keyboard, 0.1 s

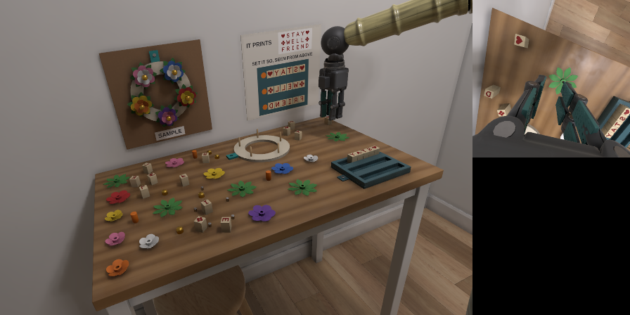R 297 368 981, 0 100 -1, 45 -1 -89, 31. Base. Camera 1235, -4 46 89, 100 9 0

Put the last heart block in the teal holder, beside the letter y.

> d1 f2 w22
